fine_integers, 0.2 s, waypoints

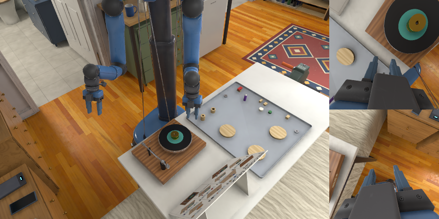R 525 -259 193, 38 -4 -92, -10 -100 0, 50. L 453 260 144, 22 5 -97, -15 -98 -9, 34. Base. Camera 1297 312 1109, -66 -16 -73, -17 98 -6
52515,-25904,19328,30573,-1480,6126,4996,45264,26007,14421,-30402,2462,-3354,3388,0,0,0

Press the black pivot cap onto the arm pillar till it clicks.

52506,-25905,19360,30560,-1475,6153,4996,42494,26273,13198,-30494,-882,-2946,3388,-6,-2,1
